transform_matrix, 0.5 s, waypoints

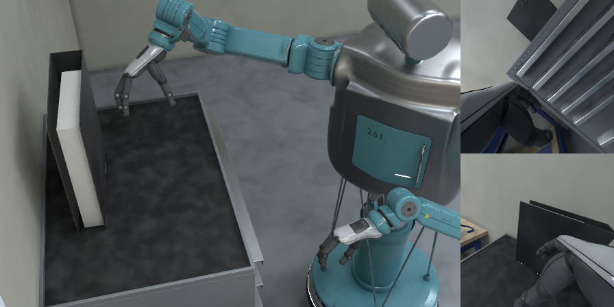R 535 -465 1192, 29 36 -88, 76 -65 -2, 93, tips 15 -7 124, 21 100 125, 4 101 125. L 439 -10 821, 36 -18 -92, -72 56 -40, 47, tips 15 -16 124, 21 -78 126, 4 -78 125. Camera 1339 297 2011, -62 -42 -67, -54 84 -3
right matrix: 0.583 0.758 0.294 0.535 0.665 -0.652 0.365 -0.465 0.468 -0.017 -0.884 1.192; gripper: 0.093; thumb: 0.015 -0.007 0.124; index: 0.021 0.100 0.125; middle: 0.004 0.101 0.125
left matrix: -0.589 -0.725 0.358 0.439 -0.805 0.563 -0.185 -0.010 -0.068 -0.397 -0.915 0.821; gripper: 0.047; thumb: 0.015 -0.016 0.124; index: 0.021 -0.078 0.126; middle: 0.004 -0.078 0.125

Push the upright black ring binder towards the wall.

right matrix: 0.640 0.765 -0.076 0.527 0.768 -0.636 0.072 -0.463 0.007 -0.105 -0.994 1.038; thumb: 0.015 -0.008 0.125
left gripper: 0.048
